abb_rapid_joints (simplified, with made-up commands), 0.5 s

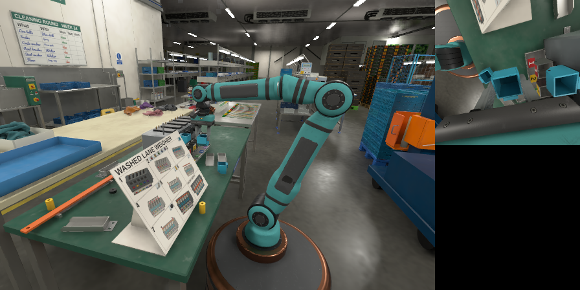R joints -49 -24 121 0 83 78, 294 265 197, 0 0 -100, 49 87 0, 49. Base. Camera -708 437 531, 91 -23 -34, -24 -97 2
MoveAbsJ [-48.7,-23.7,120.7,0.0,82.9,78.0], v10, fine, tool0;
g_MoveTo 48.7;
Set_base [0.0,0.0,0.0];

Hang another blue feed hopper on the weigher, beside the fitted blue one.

MoveAbsJ [-44.0,-18.6,107.9,0.1,90.7,32.7], v200, fine, tool0;
g_MoveTo 38.9;
Set_base [0.0,-0.1,0.0];
